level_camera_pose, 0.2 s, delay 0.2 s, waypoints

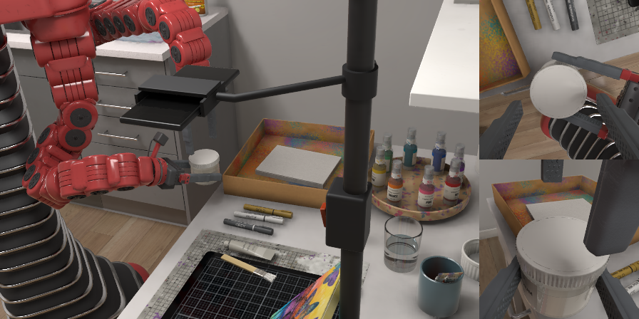R -131 743 1204, 75 38 55, 59 0 -81, 70. L -137 655 1200, 0 100 0, -56 0 -83, 80. Camera 849, -3 51 86, 100 7 0
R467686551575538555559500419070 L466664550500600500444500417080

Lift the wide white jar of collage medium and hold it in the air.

R467686551575539554559500419060 L466673550500600500444500417080
